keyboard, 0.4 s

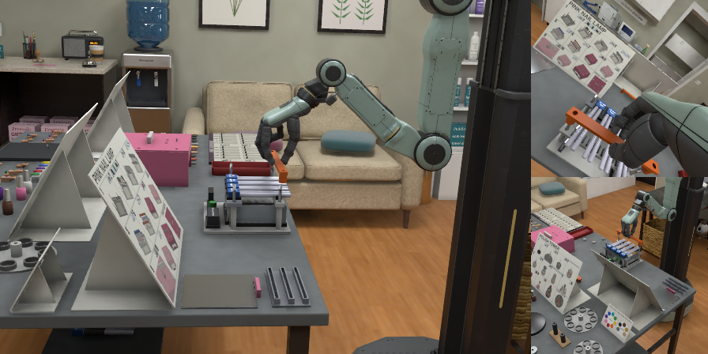R 46 404 1612, -4 100 0, -99 -4 -9, 15, tips 20 37 149, 31 71 150, 9 72 150, -13 52 67. Base. Camera 577, 1 27 96, 100 -4 0

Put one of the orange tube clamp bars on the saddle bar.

> a2 f2 e2 x15
